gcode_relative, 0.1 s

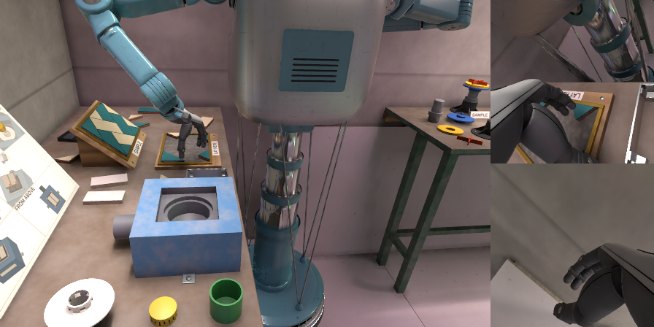R 369 -310 212, 0 0 -100, 100 -1 0, 32, tips 15 23 124, 24 70 125, 7 70 126. L -68 311 67, 0 0 -100, -80 60 0, 79, tips 15 0 125, 24 -94 126, 6 -94 125. Base. Camera -956 294 490, 87 -14 -47, -14 -99 5

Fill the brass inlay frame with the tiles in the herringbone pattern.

T2 G91 G1 X-22.7 Y13.1 Z-0.4 A0.0 B0.0 C2.4 S83.4
